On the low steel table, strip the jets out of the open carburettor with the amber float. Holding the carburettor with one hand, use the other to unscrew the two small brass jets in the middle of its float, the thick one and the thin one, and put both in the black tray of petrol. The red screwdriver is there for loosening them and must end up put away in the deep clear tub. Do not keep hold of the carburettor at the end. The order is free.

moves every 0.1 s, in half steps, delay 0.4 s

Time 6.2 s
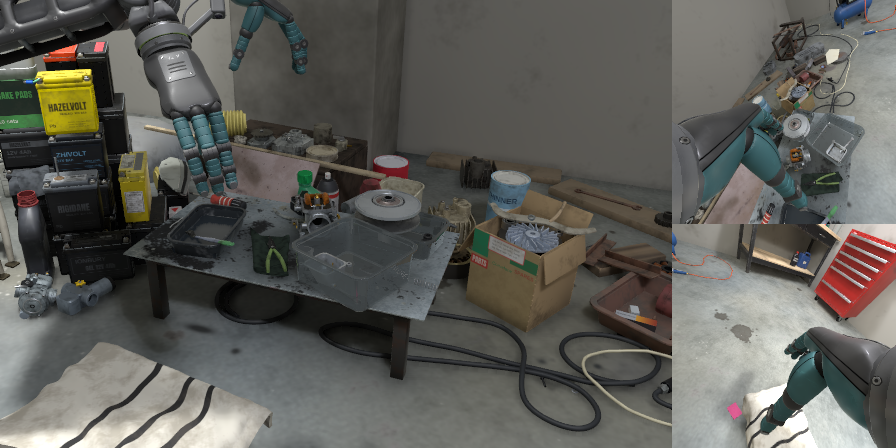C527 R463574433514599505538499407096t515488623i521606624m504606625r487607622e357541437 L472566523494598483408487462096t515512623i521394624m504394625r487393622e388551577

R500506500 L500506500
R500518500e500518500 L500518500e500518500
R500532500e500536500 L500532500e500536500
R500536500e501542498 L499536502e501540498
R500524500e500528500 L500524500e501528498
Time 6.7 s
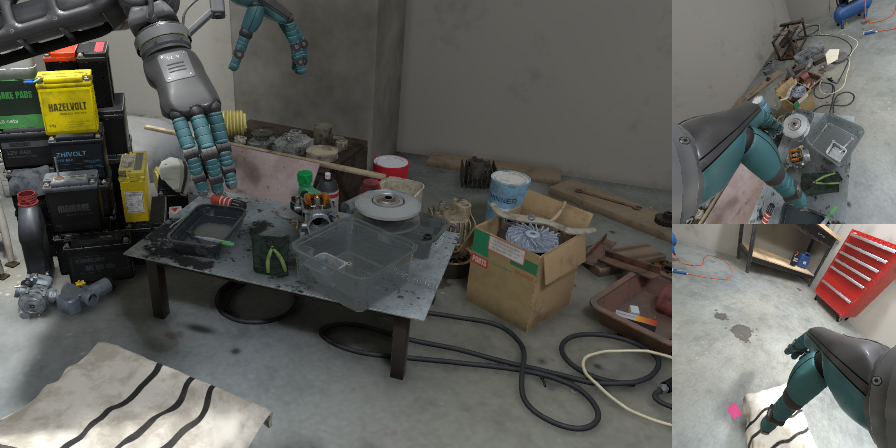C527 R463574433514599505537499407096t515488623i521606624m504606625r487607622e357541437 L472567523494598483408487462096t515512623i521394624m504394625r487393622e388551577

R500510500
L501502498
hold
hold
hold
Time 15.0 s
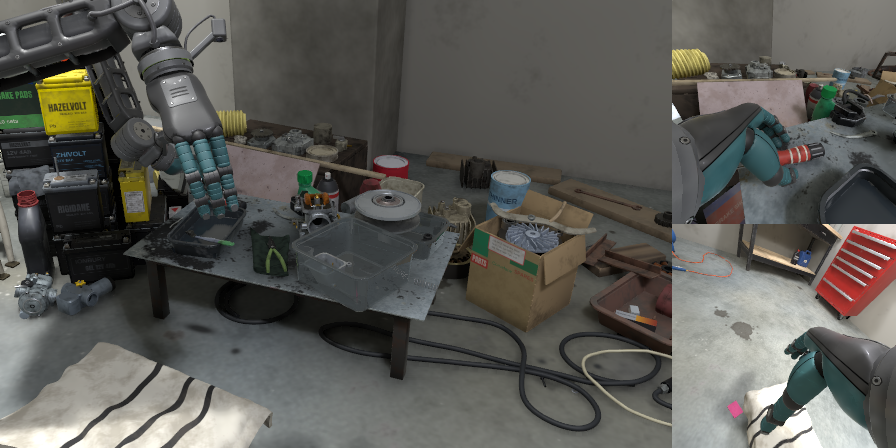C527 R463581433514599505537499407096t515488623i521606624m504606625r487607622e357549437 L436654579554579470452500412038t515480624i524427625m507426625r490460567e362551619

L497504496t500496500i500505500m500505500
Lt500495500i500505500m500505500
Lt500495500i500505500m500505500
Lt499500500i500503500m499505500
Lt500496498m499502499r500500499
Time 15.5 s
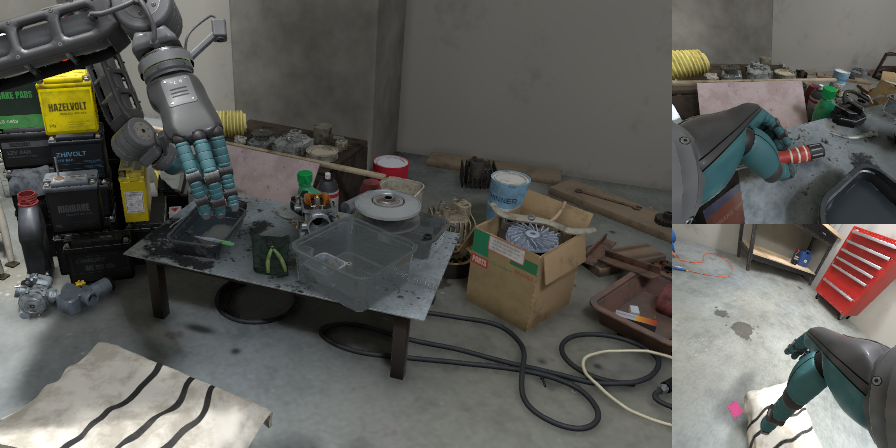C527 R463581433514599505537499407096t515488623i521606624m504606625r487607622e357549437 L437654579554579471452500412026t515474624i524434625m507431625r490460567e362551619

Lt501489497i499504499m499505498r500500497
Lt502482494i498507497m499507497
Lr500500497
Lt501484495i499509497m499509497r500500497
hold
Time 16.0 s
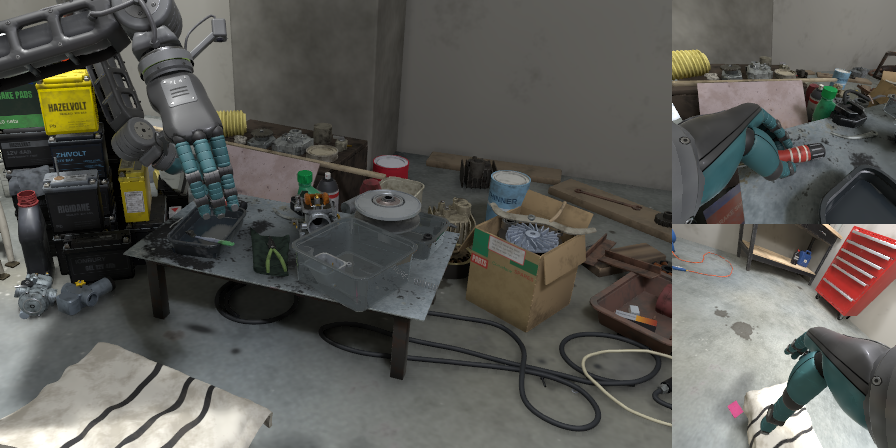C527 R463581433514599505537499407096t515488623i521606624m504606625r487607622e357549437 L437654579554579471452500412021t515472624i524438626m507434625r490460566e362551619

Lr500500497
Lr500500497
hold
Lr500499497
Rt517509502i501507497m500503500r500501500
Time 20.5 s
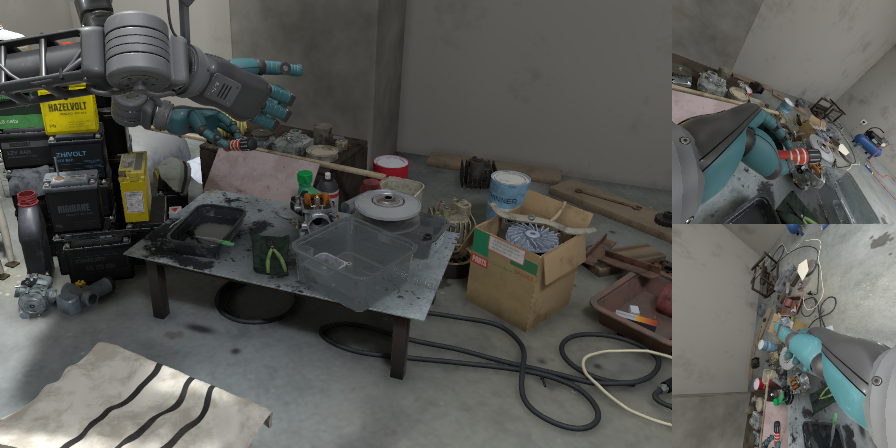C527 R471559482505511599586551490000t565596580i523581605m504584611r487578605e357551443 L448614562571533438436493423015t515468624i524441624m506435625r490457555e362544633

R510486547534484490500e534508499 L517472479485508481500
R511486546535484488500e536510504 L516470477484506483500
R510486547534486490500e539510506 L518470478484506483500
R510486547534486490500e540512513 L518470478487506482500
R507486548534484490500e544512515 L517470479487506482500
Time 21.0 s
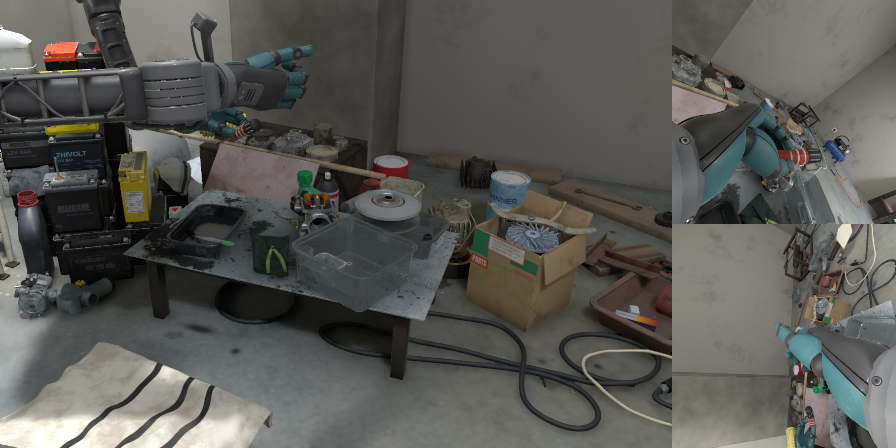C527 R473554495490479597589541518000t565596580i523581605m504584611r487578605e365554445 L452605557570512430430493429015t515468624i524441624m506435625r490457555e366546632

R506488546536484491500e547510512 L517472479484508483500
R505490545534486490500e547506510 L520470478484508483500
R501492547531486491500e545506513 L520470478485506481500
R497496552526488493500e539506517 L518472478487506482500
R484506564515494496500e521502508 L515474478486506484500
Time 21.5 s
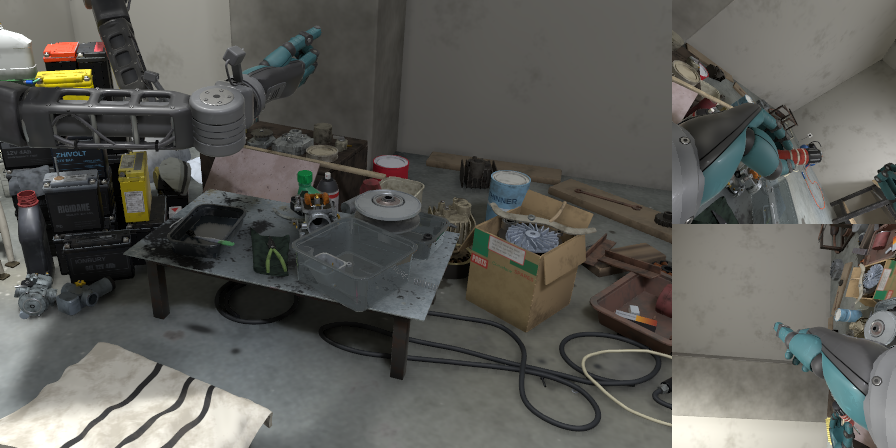C527 R475549506474451583588522541000t565596580i523581605m504584611r487578605e377557448 L456597551566491426425495434015t515468624i524441624m506435625r490457555e372548629

R473514573e499502511 L514474480487506485500
R468520565e488502519 L512480486490506488500
R472518548 L508484488492504489500
R484510528 L505492494
L502496496
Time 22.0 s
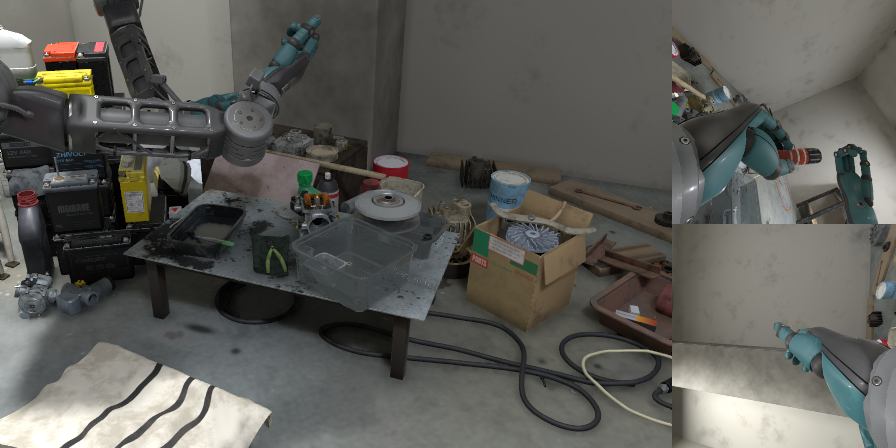C527 R472549521465438570586509551000t565596580i523581605m504584611r487578605e384558452 L461588545559472425421499439015t515468624i524441624m506435625r490457555e379551625

L501498498
R501500498
R499502502498500499500
R491504509495500493500e504500488
R485506517492502489500e504498478
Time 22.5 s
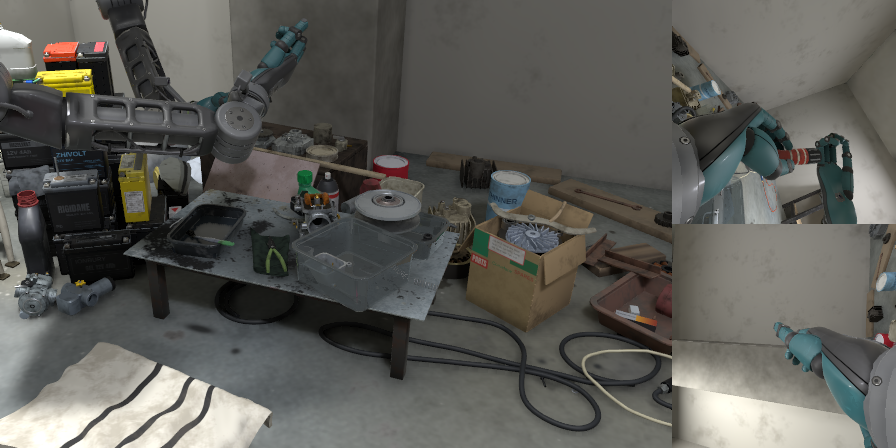C527 R469551528465438570586509551000t565596580i523581605m504584611r487578605e382558455 L462586543556466425420500440015t515468624i524441624m506435625r490457555e381552623

R481510520488504488500e498498481
R480512522487504487500 Lt503484495m500510496
R481518520490502488500
R484522519495502493500e502498496
R488526519e507498490
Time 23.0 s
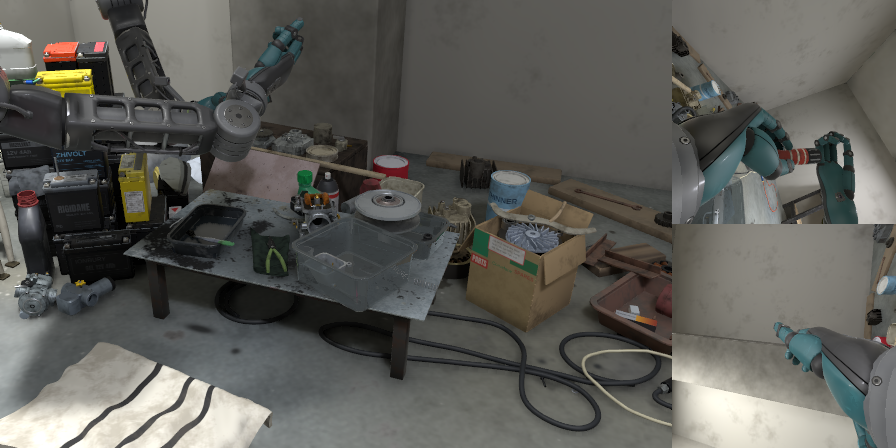C527 R466553531462445574587506549000t565596580i523581605m504584611r487578605e382558452 L462586543556466425420500440015t515468624i524441624m506435625r490457555e381552624

R490530515498500499500e508500497
R491532513
R490532515
R491530518
R490528520
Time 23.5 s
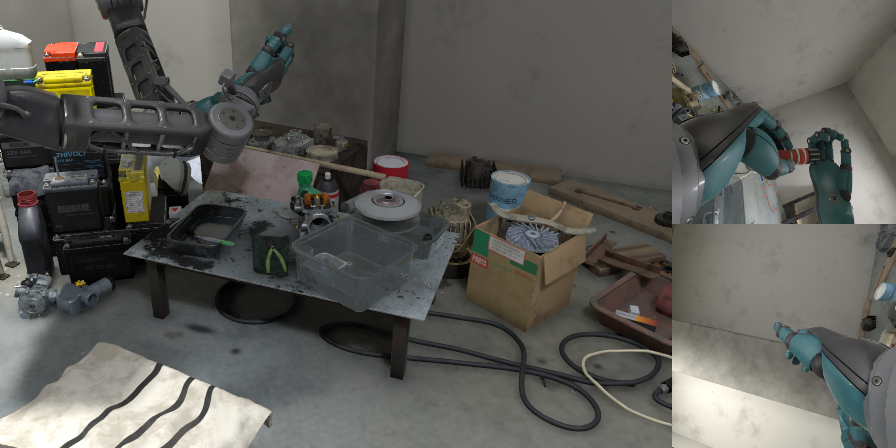C527 R462559536460451578588504547000t565596580i523581605m504584611r487578605e382558451 L462586543556466425420500440015t515468624i524441624m507435625r490457555e381552624

R494518521
R495508524
R497500525
R497496523
R499496515
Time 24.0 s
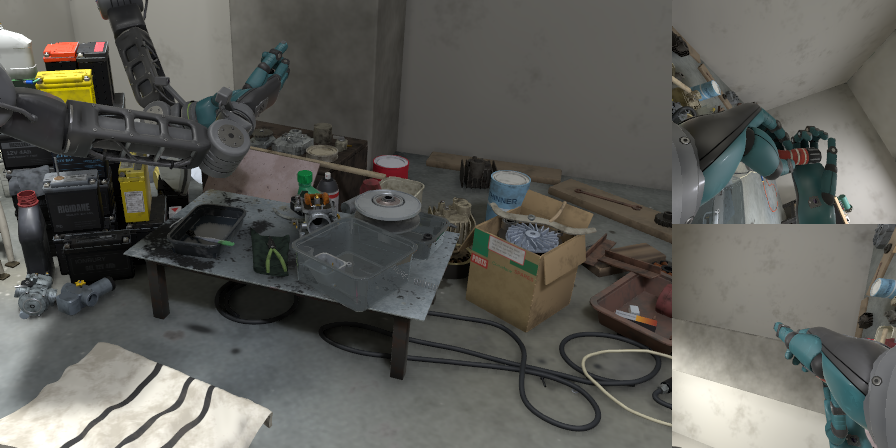C527 R460566541460451578588504548000t565596580i523581605m504584611r487578605e383558456 L462586543556466425420500440015t515468624i524441624m507435625r490457555e381552624

hold
hold
hold
R501496498
R502492496i499487493m500485493r501486492
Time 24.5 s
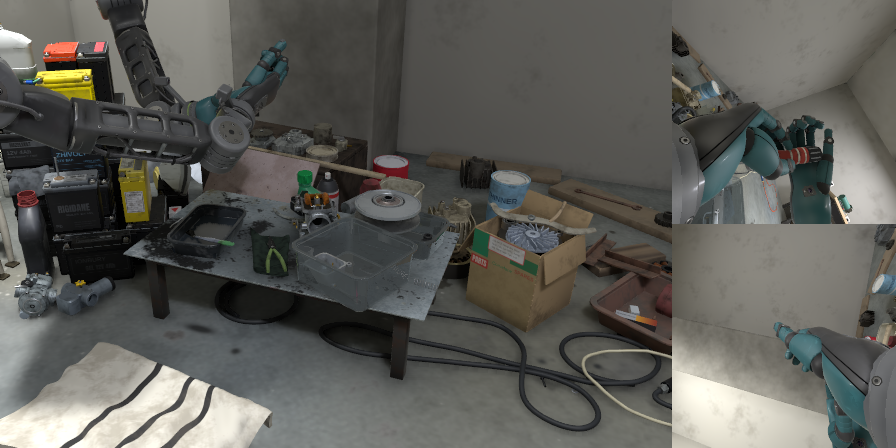C527 R459566546460451578588504547000t565596580i523581605m504584611r487578605e383559458 L462586543556466425420500440015t516468624i524441624m507436625r490457555e381552624

hold
Ri499488492m500486492r501487492
Ri500490491m501489490r501489490
Ri500491491m501490490r500491490
Ri500492490m500491489r500492489
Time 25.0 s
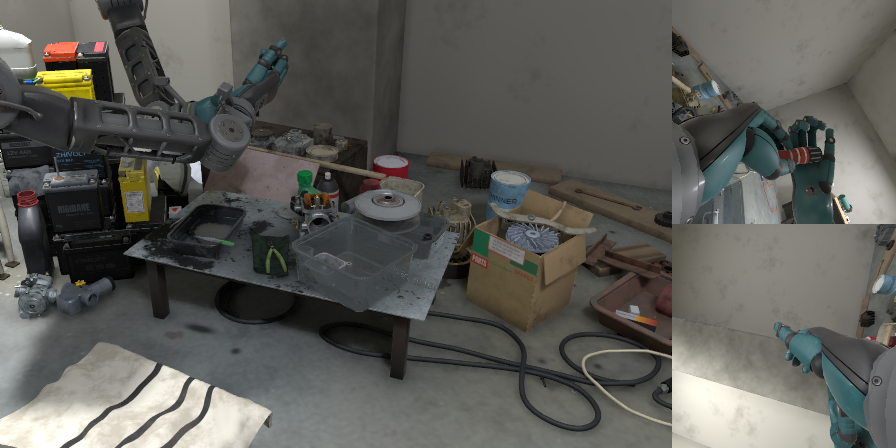C527 R460565545460451578588504548000t565596580i523571600m504573605r487567599e383559458 L462586543556466425420500440015t516468624i524441624m507436625r490457555e381552624

Ri500493490m500493489r500494489
Ri500494490m500494489r500494489
Ri500494489m500493488r500494489
Ri500494489m500493488r500494488
Ri500495489m500494488r500495488
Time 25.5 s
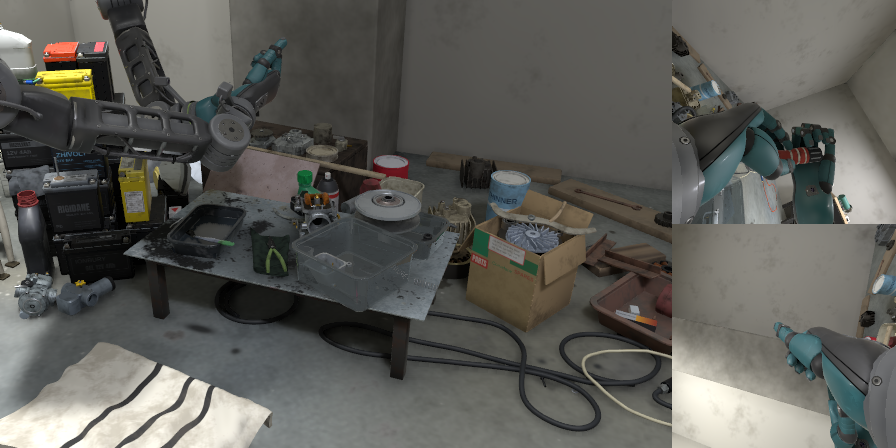C527 R460565545460451578588504548000t565596580i522557585m505558590r488554584e383559458 L462586543556466425420500440015t516468624i524441624m507436625r490457555e381552624

Ri500500501m500501500r500500501
Rt499500500i500500499m500500499r500500499 Li499504499
Rt498501500i500500499m500500499r500500499
Ri500500498m500500498r500500498
Rt497502499i500500497m500500497r500500498
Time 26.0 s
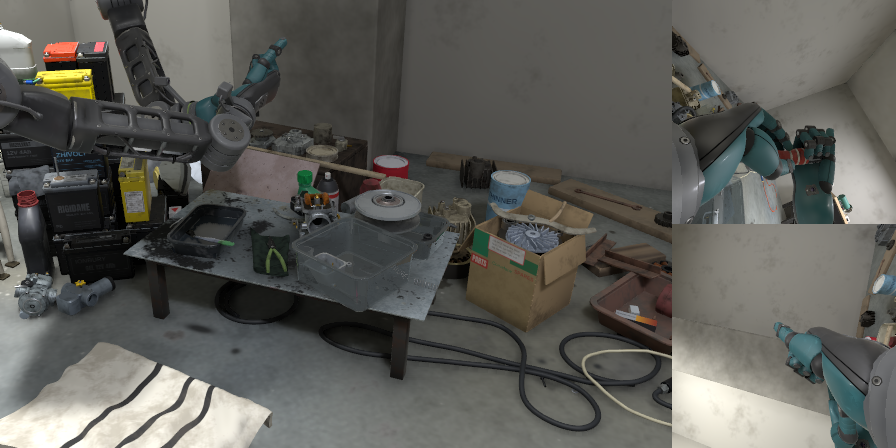C527 R460565545460451578588504548000t565596580i522549572m505549573r488546570e383559458 L462586543556466425420500440014t515468624i524442624m507436625r490457555e381552623

Rr500500498
Ri500499497m500500496r500500497
Rt498501500i500500497
Rt498501500i500500497m500500496r500500497
Ri500500497
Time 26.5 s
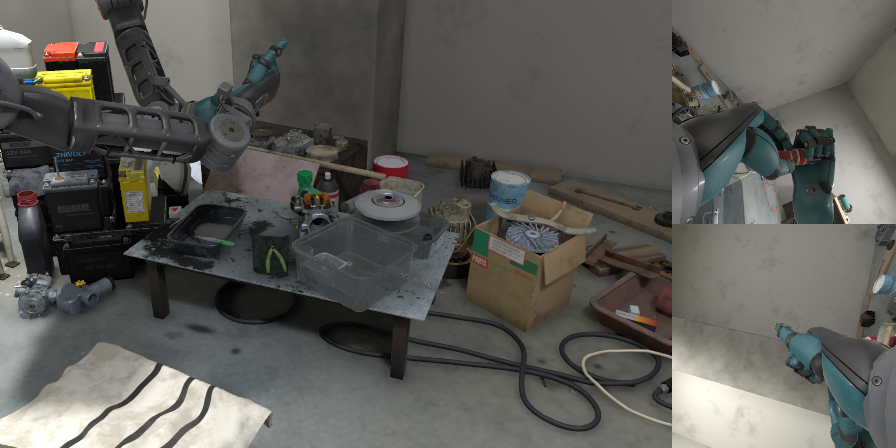C527 R460565545460451578588504548000t561598579i522549572m505550572r488546570e383559458 L462586543556466425420500440015t515468624i524442624m507436625r490457555e381552624

Rm500500497
Rt501499500i500501502m500501503r500501503
Rt503498500i500504508m500504512r500504511
Rt505497501i500508515m500510519r500507515
Ri500508513m500509517r500509514
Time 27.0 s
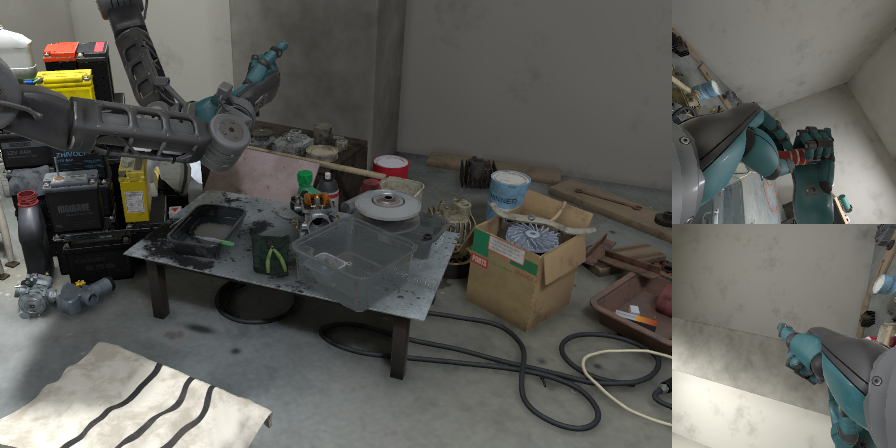C527 R460565545460451578588504547000t559599579i522548570m505549571r488545569e383559458 L462586543556466425420500440014t514468624i523442624m507436625r490457555e381552623

Ri500506509m500508511r500507509
Ri500504504
hold
hold
R499504502
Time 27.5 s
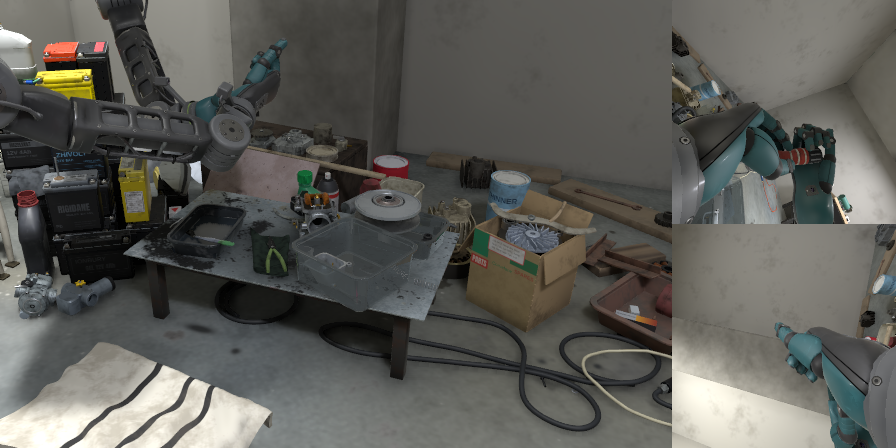C527 R460565545460451578588504548000t564596580i522556586m505558591r488554586e383559458 L462586543556466425420500440014t515468624i524442624m507436625r490457555e381552624

R497508505
R496510507
R497510505
R498508504
hold
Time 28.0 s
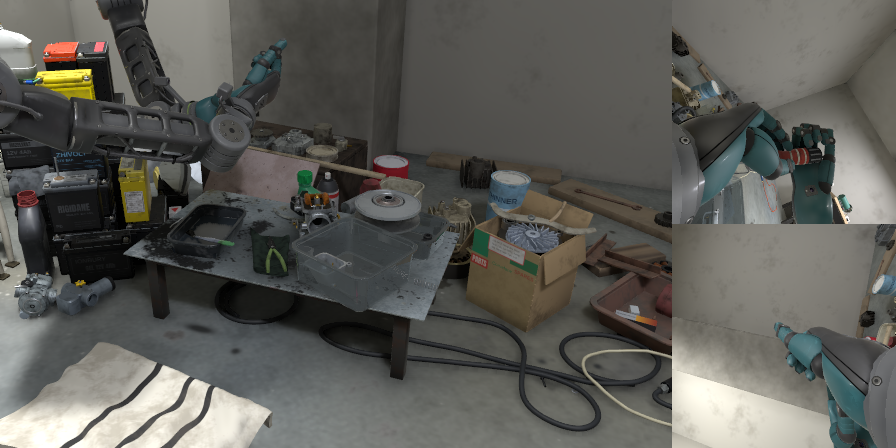C527 R459566546460451578588504548000t564596580i522559588m505560593r488555588e383559458 L462586543556466425420500440014t515468624i524442624m507436625r490457555e381552624

hold
Ri500494490m500493489r500494489
hold
Ri500494489m500493488r500494489 Lt502483494i499503499
Ri500495489m500494488r500495488
Ri500496489m500495487r500496488
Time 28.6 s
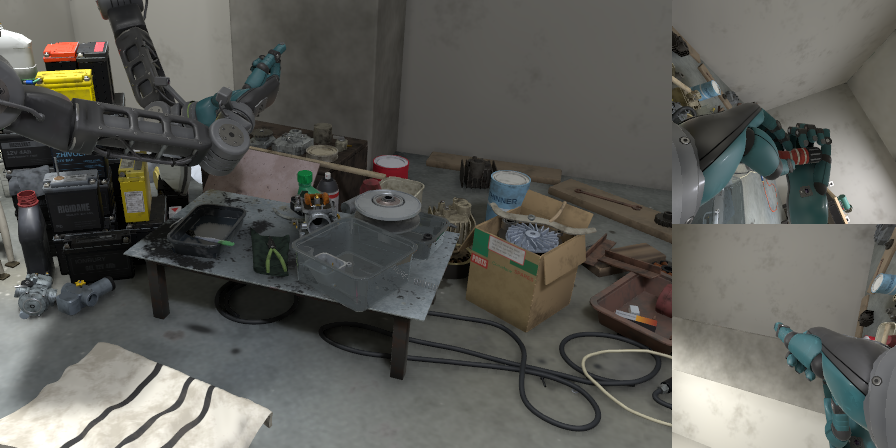C527 R459567546460451578588504548000t564596580i522558588m505560593r488555587e383559459 L462586543556466425420500440014t515468624i524442624m507436625r490457555e381552624

Ri501500500m500501500r500501500
Ri500500499m500501500r500501500
Rm500500499r500500499
Ri500500499m500500499r500500499
Ri500500498m500500498r500500498
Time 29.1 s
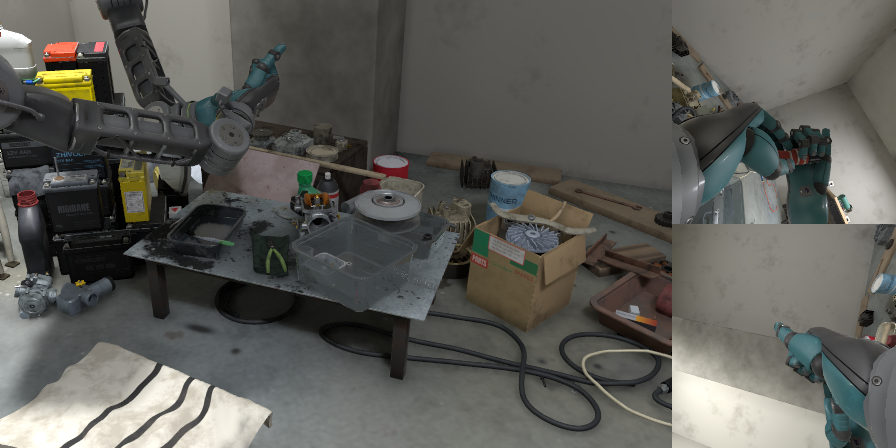C527 R459567546460451578588504548000t564596580i522549571m505549572r488546569e383559459 L462586543556466425420500440014t514468624i523442624m507435625r490457555e381552623

Rm500500498
Ri500500497
Rm500500497r500500497
Rm500500497
Ri500500497
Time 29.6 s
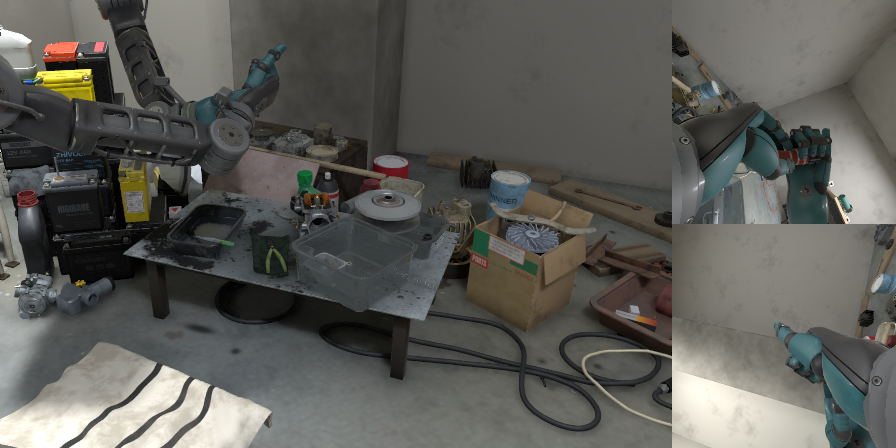C527 R459567546460451578588504548000t564596580i523549572m505550573r488547571e383559459 L462586543556466425420500440014t515468624i523441624m507435625r490457555e381552624

Rm500500497 Lt502488497i500502500m499508497
Rr500500498 Lt501496499i500501500m500503499
Ri500500498 Lt500501500i500499500m500499500
Rm500500497 Lt500503500i500496500m500497500
Rr500500498 Lt500504500i500494500m500495500
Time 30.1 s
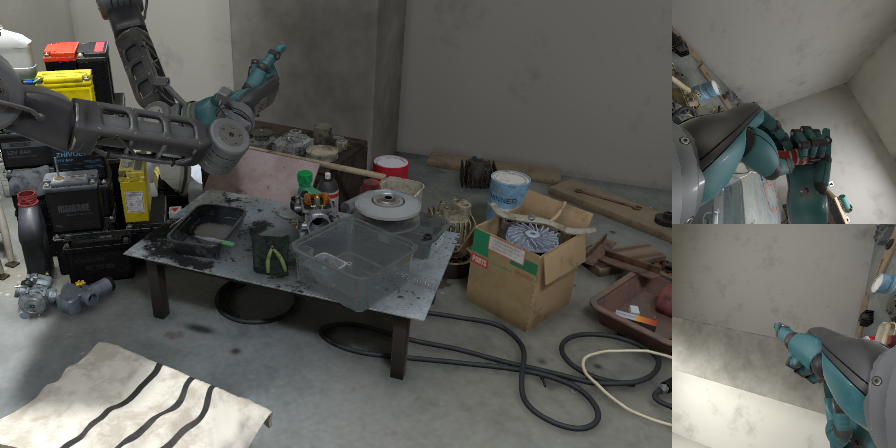C527 R459567546460451578588504547000t564596580i522549571m505550571r488546570e383559459 L462586543556466425420500440014t515468624i523441624m507435625r490457555e381552623

Lt501515500i500483501m500486500r500502504
Rm500500497r500500498 Lt501513500m500490500r500501505
Rm500500498r500500499 Lt501509500i500485501r500500506
Ri500500498 Li501487501r500501506
Rr500500498 Li501490500
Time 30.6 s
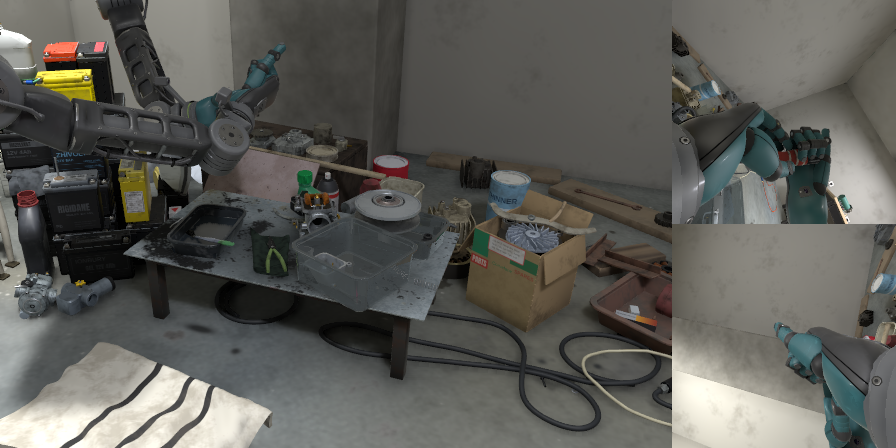C527 R459567546460451578588504548000t564596580i522548571m505549571r488546569e383559459 L462586543556466425420500440023t514472624i523437624m507431625r490457556e381552624

Rr500500499 Li500499500r500502504
Ri500500497m500500497r500500497 Li500503500
hold
Li500503500
Rm500500497
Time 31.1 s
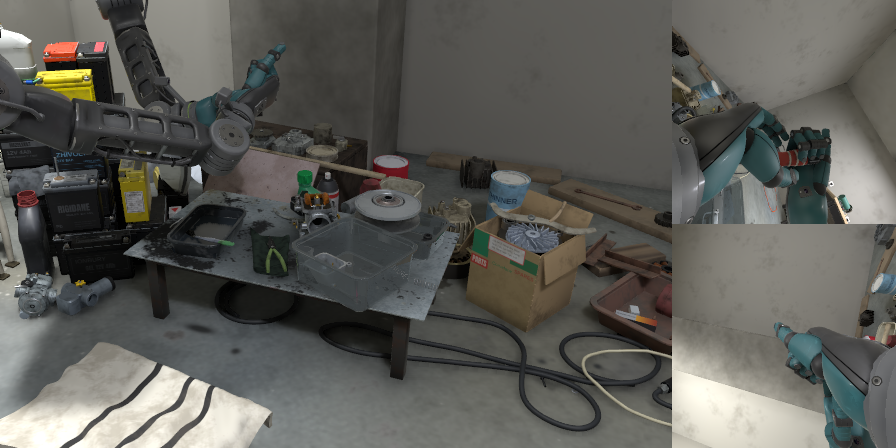C527 R459567546460451578588504548000t564596580i522548571m505548571r488545569e383559459 L462586543556466425420500440048t515484624i524418625m507423625r490459564e381552624

R500498500i500500497r500500497 L500502504
R502490496 L497506521
R504484493m500500497 L492510538
R506480492 L490512551
R506480492m500500497r500500497 L494514553
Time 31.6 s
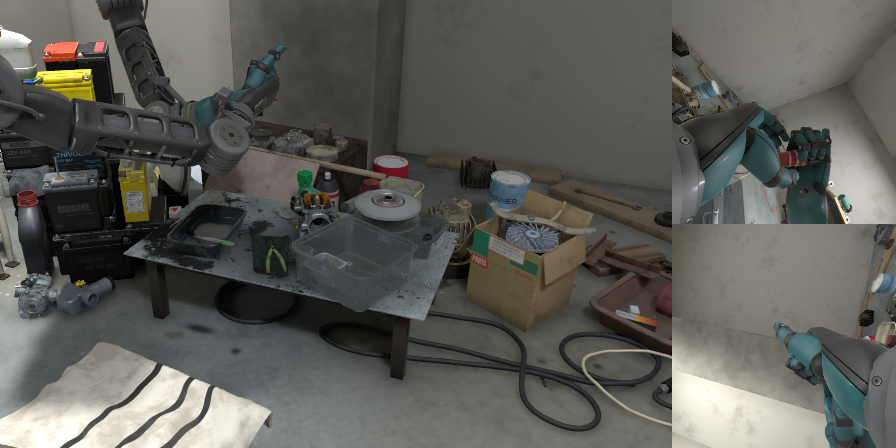C527 R459567546460451578588504548000t564596580i522547570m505548570r488545568e383559459 L462586543556466425420500440046t515484624i524423625m507423625r490460566e381552624

R509480491m500500498r500500498 L503516544504504504500
R512482490 L511516532508508511500
R517486493498502499500 L520516523513514518500e516472544
R517492497496504498500i501500496m500501496r500500497 L525516517518518522500
R520498501493508496500 L530516512522522524500
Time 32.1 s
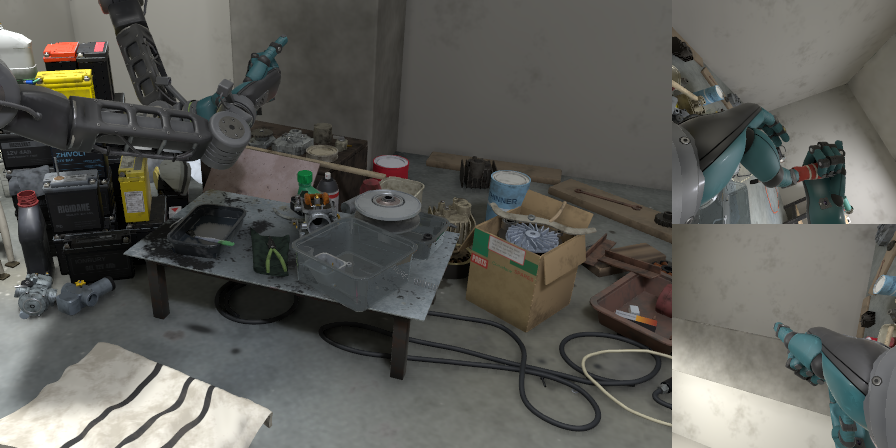C527 R460563545460451578588504548000t565596580i522547570m505547569r488544567e383559457 L460589554556467424420500440046t515484624i524423625m507423625r490460566e380548630

R521502503488510496500e503500490 L533516510523522525500
R525506503487514496500i500500496m500501496r500500497e504500491 L535518506522522527500
R529512505485516495500 L536516504521522526500
R532514507483518494500m500501496r500500497 L538516505522520524500
R535516511483518494500m500501496r500500497e510498494 L538518508523520525500
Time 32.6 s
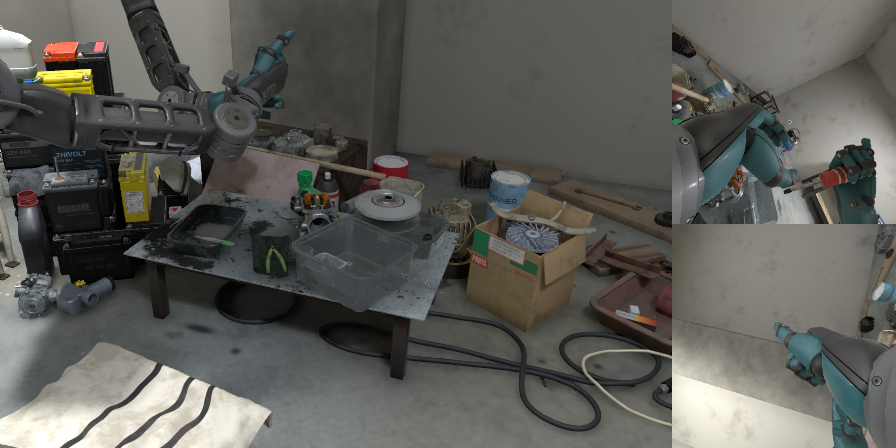C527 R465561544463455581590504544000t565595580i523546569m505546569r488543566e384558455 L466594559548489413412493453046t515484624i524423625m507423625r490460566e385540642

R535516511483518494500i500500496e518498487 L537518507523522525500
R534518508480518495500m500501496r500500496 L538518505523522525500
R534518508481518493500 L539520502522522527500
R531516509483516494500i500501496m500501496 L537520503522520527500
R529516510485516495500 L533518505520520523500
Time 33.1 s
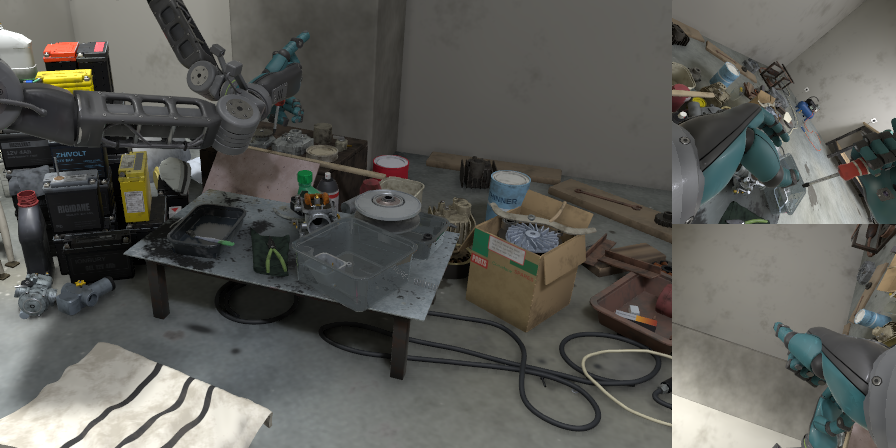C527 R473565546474469591596505529000t565595580i522545568m505546568r488542565e387558454 L475600560530516406408480467046t515484624i524423625m507423625r490460566e392533648

R524514510485514495500m500501496 L530518503519518520500
R521512508487514496500 L533514505518516518500e589450500
R517510506488512496500m500501495r500501496 L524516501515514519500
R514510503488510496500 L526512506516514517500e563466491
R513510504488510496500 L521516502515516519500
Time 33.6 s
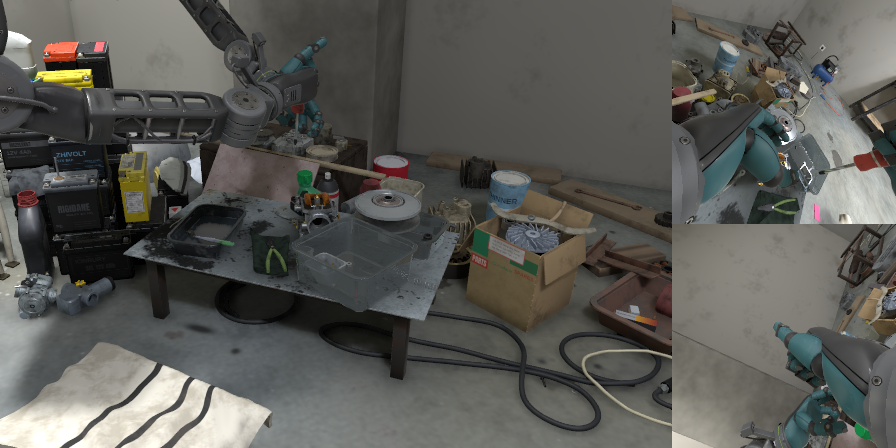C527 R482570548487485598599503514000t565595580i522544568m505545568r488541565e388559456 L484606561505538408409464480046t515484624i524423625m507423625r490460566e407527649

R509510504488512496500r500501496 L522518500517518520500
R511512505490510497500 L527520500522520524500
R515516505494506499500 L530520499523522525500
R521518503 L530526499521518521500
R518522504r500501496 L526538497513512513500
